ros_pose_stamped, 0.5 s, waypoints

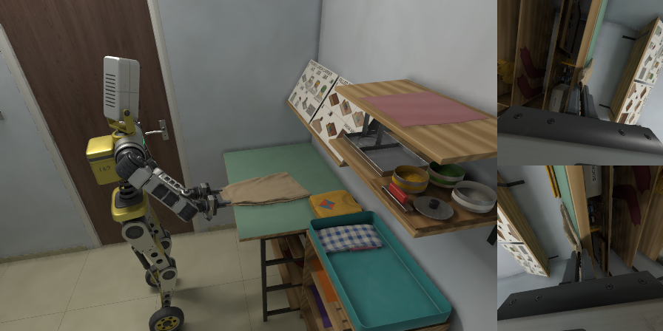R 471 -68 788, 98 1 -18, -18 -1 -98, 5. L 460 65 788, 98 2 -18, 18 0 98, 4. Base. Camera 181 -1308 1826, 27 80 -53, 93 -35 -5
right_pose: {position: {x: 0.4714, y: -0.0681, z: 0.7885}, orientation: {x: -0.548, y: 0.539, z: -0.450, w: 0.454}}
right_gripper: {position: 0.0054}
left_pose: {position: {x: 0.4603, y: 0.0649, z: 0.7882}, orientation: {x: 0.538, y: 0.548, z: 0.458, w: 0.448}}
left_gripper: {position: 0.0040}
base: {forward: 0.0000, left: 0.0000, turn_left: 0.000}

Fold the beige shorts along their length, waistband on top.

right_pose: {position: {x: 0.4489, y: -0.0639, z: 0.8073}, orientation: {x: -0.613, y: 0.604, z: -0.359, w: 0.362}}
right_gripper: {position: 0.0000}
left_pose: {position: {x: 0.4393, y: 0.0696, z: 0.8079}, orientation: {x: 0.601, y: 0.615, z: 0.364, w: 0.358}}
left_gripper: {position: 0.0000}
base: {forward: 0.0001, left: 0.0000, turn_left: 0.000}
